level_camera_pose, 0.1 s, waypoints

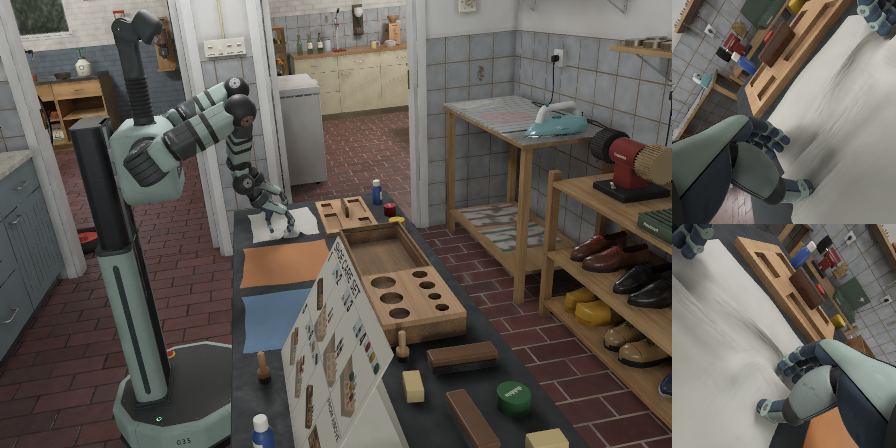R -246 707 1672, -1 100 0, 98 1 19, 43, tips 13 14 104, 17 68 105, 4 70 105, -11 69 102. L -279 706 1851, 0 100 0, -98 0 -18, 49, tips 13 -9 104, 18 -71 105, 3 -70 105, -11 -70 102. Base. Camera 728, -3 39 92, 100 8 0
R439677668499600500598501519043t500500500i500500500m500500500r500500500 L430677713500600500402500482049t500500500i500500500m500500500r500500500 B500500500

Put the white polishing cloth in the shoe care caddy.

R440676668499600500598501519045t500494500i500503500m500501500r500502500 L431676713500600500402500482050t500501500r500499500
